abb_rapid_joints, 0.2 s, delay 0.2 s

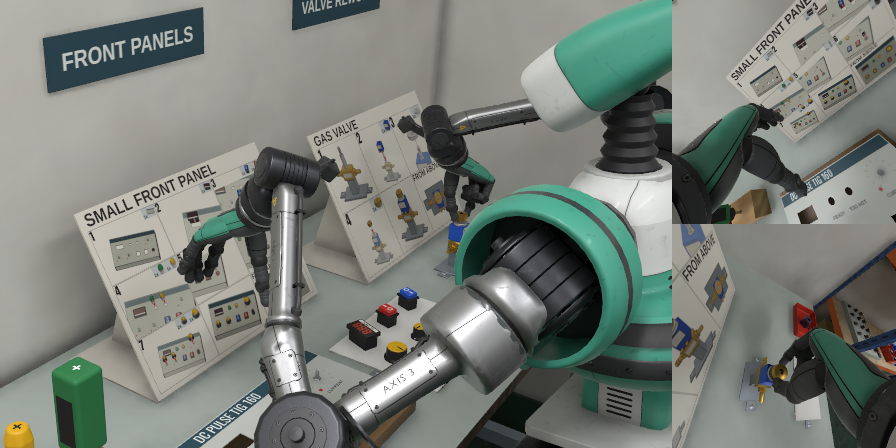R joints 114 58 -117 100 -105 105 -37, 478 -383 118, 0 0 -100, -25 -97 0, 9, tips 14 29 124, 16 63 125, 6 43 64, -9 41 58, -21 40 52. L joints 39 51 -12 129 48 -101 37, 469 249 210, 0 0 -100, -100 0 0, 96, tips 15 12 123, 21 -106 124, 4 -106 125, -13 -107 122, -28 -104 102. Torso joints 236. Base. Camera -283 1006 779, 56 -72 -41, -78 -62 4
T_ROB_R: MoveAbsJ [114.3,58.0,-117.4,99.6,-105.4,105.5,-37.2], vmax, fine, tool0;
T_ROB_R: g_MoveTo 9.5;
T_ROB_R: Set_thumb [14.3,28.6,123.6];
T_ROB_R: Set_index [16.3,62.7,124.5];
T_ROB_R: Set_middle [6.4,43.4,64.4];
T_ROB_R: Set_ring [-9.4,40.7,57.6];
T_ROB_R: Set_little [-21.2,40.4,52.0];
T_ROB_L: MoveAbsJ [39.1,50.7,-12.5,128.8,48.1,-101.1,37.0], vmax, fine, tool0;
T_ROB_L: g_MoveTo 96.0;
T_ROB_L: Set_thumb [15.0,12.0,123.1];
T_ROB_L: Set_index [21.1,-105.7,124.2];
T_ROB_L: Set_middle [4.0,-106.2,125.3];
T_ROB_L: Set_ring [-12.6,-106.9,121.5];
T_ROB_L: Set_little [-28.2,-104.4,102.2];
Set_torso [235.9];
Set_base [0.0,0.0,0.0];

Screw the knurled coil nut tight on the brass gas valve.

T_ROB_R: MoveAbsJ [110.2,47.8,-117.2,74.1,-78.7,112.9,-3.7], vmax, fine, tool0;
T_ROB_R: g_MoveTo 0.0;
T_ROB_R: Set_thumb [18.3,45.7,118.4];
T_ROB_R: Set_index [18.4,46.5,118.9];
T_ROB_R: Set_middle [6.5,44.4,62.7];
T_ROB_R: Set_ring [-10.4,41.6,56.7];
T_ROB_R: Set_little [-20.9,40.5,51.8];
T_ROB_L: MoveAbsJ [38.9,50.6,-12.5,128.8,48.0,-100.9,37.0], vmax, fine, tool0;
Set_base [0.1,0.1,0.0];
